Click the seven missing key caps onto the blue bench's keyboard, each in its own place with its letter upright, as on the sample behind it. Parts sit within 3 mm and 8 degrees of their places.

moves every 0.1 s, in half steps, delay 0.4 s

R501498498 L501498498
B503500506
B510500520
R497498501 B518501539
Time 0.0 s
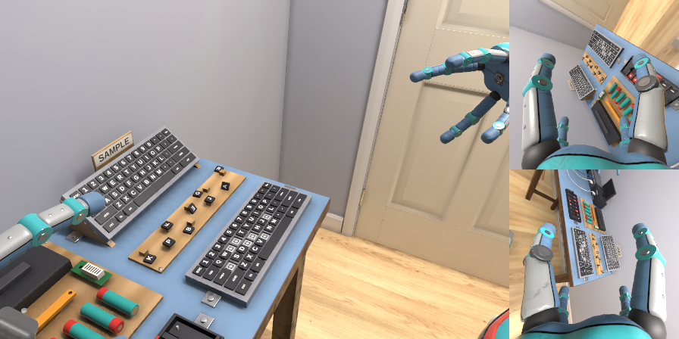C535 R567557375412540474465484592126t500427623i572500623m500572623r428500623e663588382 L461560297528553580581531450126t500573623i573500623m500427623r427500623e454569194

B525501553
B527502558
L500498500 B525502552
B518504535
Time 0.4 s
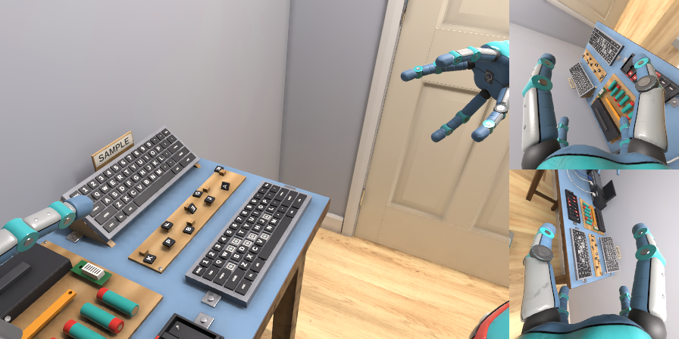C535 R562557376413540471462484591126t500427623i572500623m500572623r428500623e659588385 L458560295525554581583531453126t500573623i573500623m500427623r427500623e454569193

B509505510
L506496502
R509496497
L503496499
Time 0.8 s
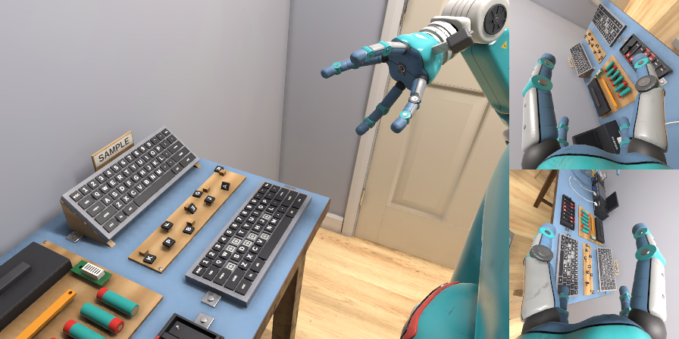C535 R533558380420541456446484583126t500427623i572500623m500572623r428500623e626588406 L446560281511554584590531469126t500573623i573500623m500427623r427500623e462569179

hold
hold
hold
hold
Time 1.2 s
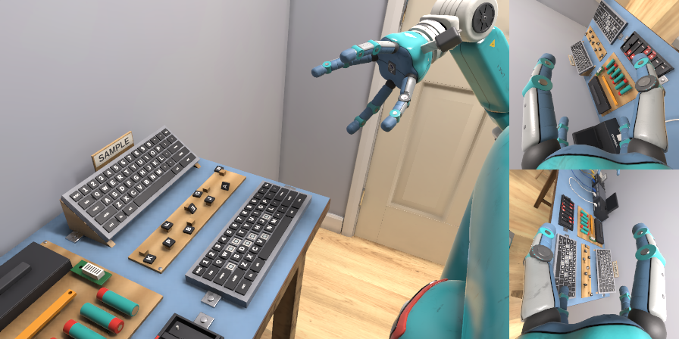C535 R534557380420540456446484583126t500427623i572500623m500572623r428500623e626588406 L446560282511553584590531468126t500573623i573500623m500427623r427500623e460569180

hold
hold
R480498548495504496500t500502501i499500501m500499501r501500501 B500500500
R458498587490508491500t500505502i492500503m500492503r508500503
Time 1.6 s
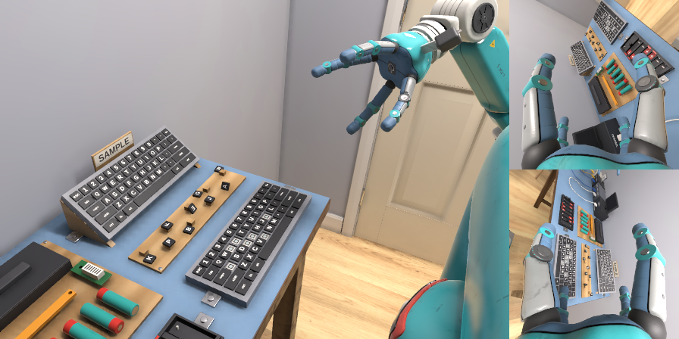C535 R534557380420540456447484583126t500427623i572500623m500572623r428500623e626588406 L446560282511553584590531468126t500573623i573500623m500427623r427500623e460569180

R449500565484514484500t500503500i497500500m500497500r503500500
R450504517480520479500t500503499i497500499m500497499r503500499
R449508489477524475500
R444514486473526474500t500506499i495500499m500495499r505500499
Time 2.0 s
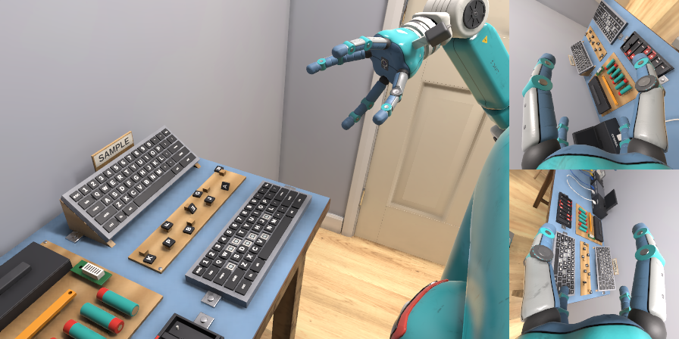C535 R529558389420542457448489585126t500429624i571500624m500571624r429500624e624585409 L446560282511553584590531468126t500573623i573500623m500427623r427500623e460569180

R442522485473528474500t500503501i498500501m500498501r502500501
R444528484473528472500t500505502i491500502m500491502r509500502
R450532479473528472500t500505499i497500499m500497499r503500499
R454534479473530472500t500509499i492500499m500492499r508500499
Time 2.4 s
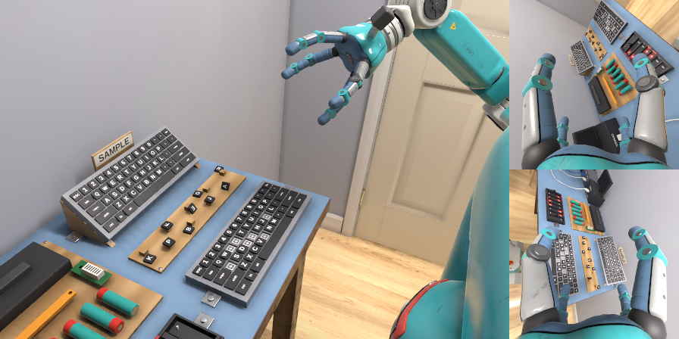C535 R519560391421548461461509591121t500433623i567500624m500567624r433500624e621577413 L446560282511553584590531468126t500573623i573500623m500427623r427500623e460569180

R460538480476532471500t500508499i493500499m500493499r507500499
R463540484477534469500t500499500i498500500m500498500r502500500e446476516
R464542488481536462500t500503501i492500501m500492501r508500501e420510518
R463544492486536453500t500502500i494500500m500494500r506500500e394522515
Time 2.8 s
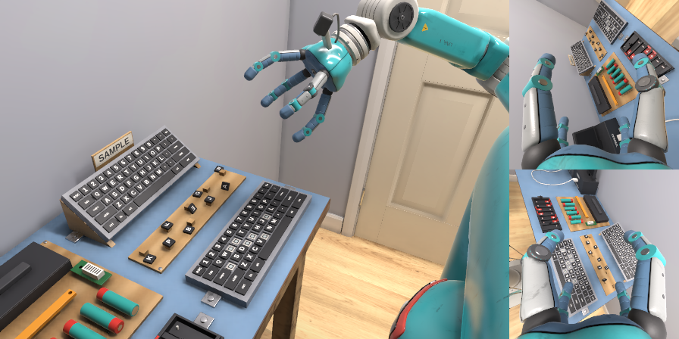C535 R506568386425558468488536592104t500442623i559500624m500559624r441500624e613558420 L446560282511554584590531468126t500573623i573500623m500427623r427500623e460569180

R460546495488538448500t500510499i492500499m500492499r508500499e381522509
R458544499492540449500t500502499i498500499m500498499r502500499e382518501
R460546501493544451500i499500499m500499499r501500499
R459546503495546452500t500506500i495500500m500495500r505500500
